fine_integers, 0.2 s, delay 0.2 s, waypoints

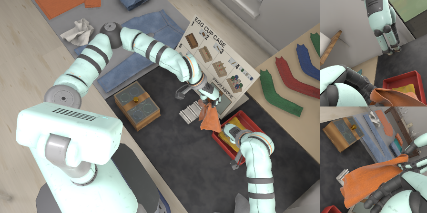R 478 -103 294, 22 -3 -97, 7 100 -2, 12, tips 12 27 104, 18 51 105, 3 51 105. L 485 38 323, 2 -3 -100, -62 78 -4, 0, tips 13 -37 102, 19 -49 105, 4 -50 105. Base. Camera 87 -229 1228, 24 36 -90, 82 -57 0
47847,-10315,29441,937,29130,-343,1165,1248,2709,10397,1785,5141,10549,343,5125,10498,48520,3777,32259,-10324,29571,-566,45,1311,-3659,10248,1851,-4883,10451,372,-5046,10469,0,0,0

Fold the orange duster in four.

45637,-9663,27906,1817,27670,-762,1987,1280,2344,10464,1761,5630,10549,342,5635,10497,48525,3823,32258,-10147,29634,-540,0,1399,-4733,9812,1710,-4083,10104,329,-4782,10310,1,20,4
